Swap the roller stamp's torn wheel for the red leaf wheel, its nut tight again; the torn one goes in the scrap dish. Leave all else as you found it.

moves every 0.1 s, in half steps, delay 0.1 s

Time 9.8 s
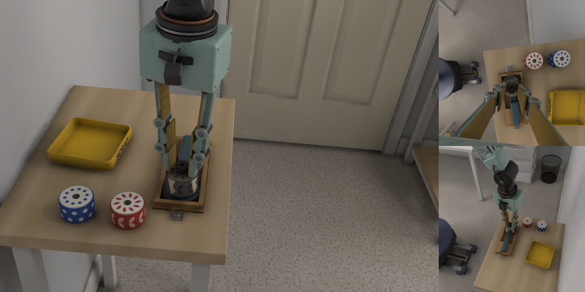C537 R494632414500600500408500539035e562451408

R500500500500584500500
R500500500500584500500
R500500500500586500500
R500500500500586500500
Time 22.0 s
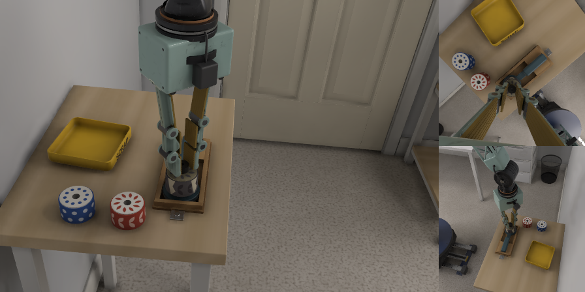C537 R494631414500600500569500572023e562451408

R500500500500414500500
R500500500500414500500
R500500500500414500500
R500500500500414500500
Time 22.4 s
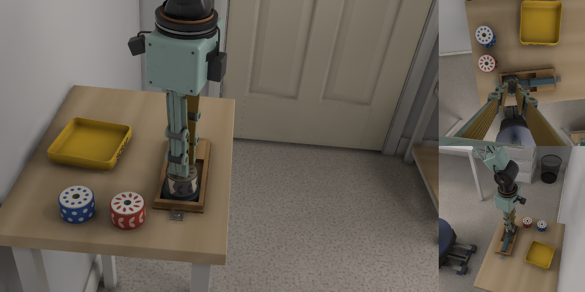C537 R494631414500600500521500598023e562451408

R500500500500414500500
R500500500500414500500
R500500500500414500500
R500500500500414500500
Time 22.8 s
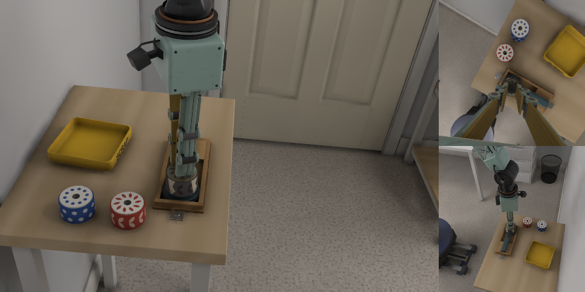C537 R494631414500600500460500592023e562451408

R500500500500416500500
R500500500500416500500
R500500500500414500500
R500500500500414500500
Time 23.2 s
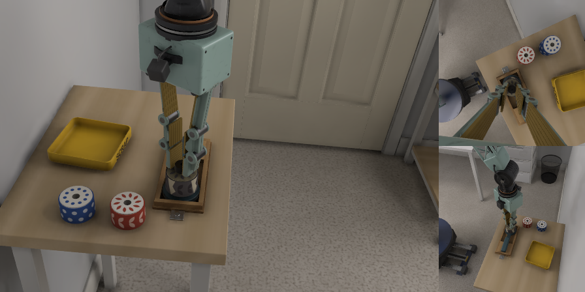C537 R494631414500600500414500551023e562451408

R500500500500414500500
R500500500500414500500
R500500500500414500500
R500500500500416500500
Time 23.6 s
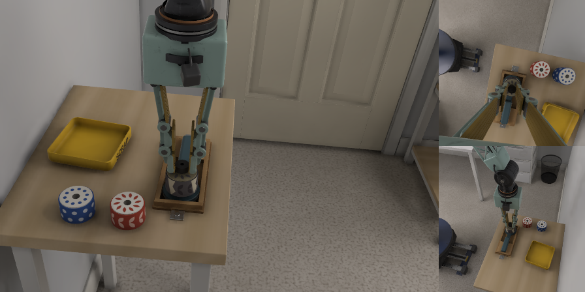C537 R494631414500600500400500491023e562451407

R500500500500414500500
R500500500500414500500
R500500500500414500500
R500500500500432500511
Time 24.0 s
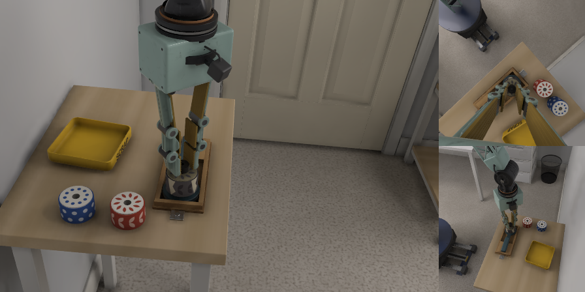C537 R494631414500600500425500434023e562451407

R500500500500464500500
R500500500500506500500
R500500500500550500500
R500500500500578500500
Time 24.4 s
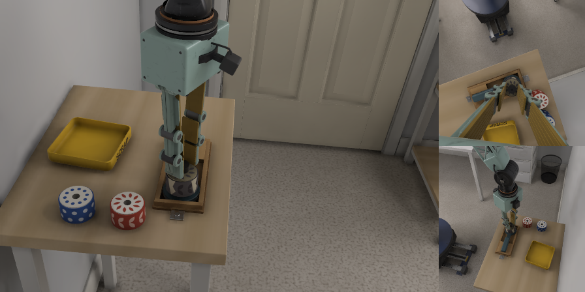C537 R494631414500600500446500416035e562451407

R500500500500586500500
R500500500500586500500
R500500500500586500500
R500500500500586500500
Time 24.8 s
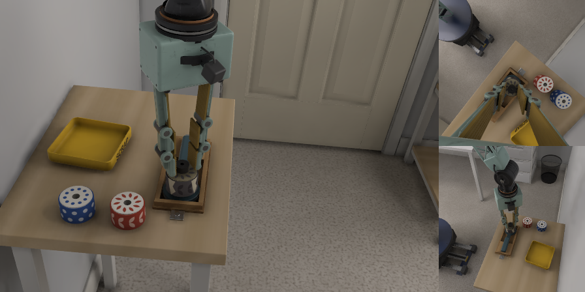C537 R494631414500600500408500460035e562451407

R500500500500586500500
R500500500500586500500
R500500500500586500500
R500500500500584500500
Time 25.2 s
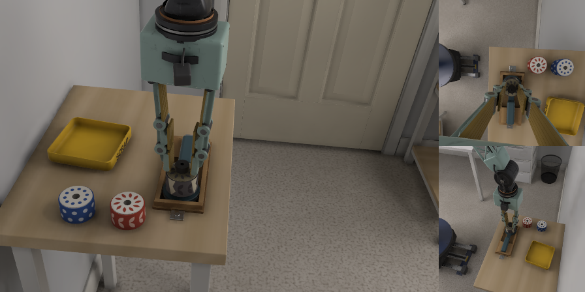C537 R494631414500600500402500522035e562451407

R500500500500584500500
R500500500500584500500
R500500500500586500500
R500500500500586500500
